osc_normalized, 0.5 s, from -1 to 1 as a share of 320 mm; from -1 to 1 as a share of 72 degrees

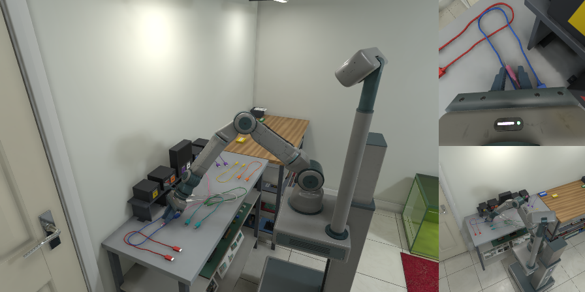R 652 290 24, 39 48 -79, 77 -64 -1, 26. Base. Camera 65 1116 848, 33 -85 -42, -93 -36 0

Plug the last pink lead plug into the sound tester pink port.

[0.040, -0.031, -0.015, 0.000, 0.001, -0.003, 0.70, 0.000, 0.000, 0.000]
